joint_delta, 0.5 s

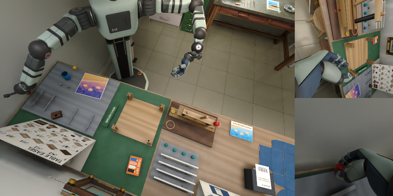R joints 103 45 -30 63 27 -42 115, 227 -727 66, 2 -34 -94, -100 -8 0, 18, tips 13 24 104, 20 55 105, 5 55 105, -9 36 47. L joints 104 73 69 101 34 -32 40, 512 223 243, 13 -99 -4, -35 -9 93, 20, tips 12 -23 105, 18 -55 105, 3 -55 105, -10 -56 102. Torso joints 764. Base. Camera 920 -126 962, -38 17 -91, 34 94 3

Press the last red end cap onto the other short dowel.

R597445460649505553534485t502516495i499491497m500492497r500499501 L500500500500500500500499t500500500i500500500m500501500r500500500 B500500500
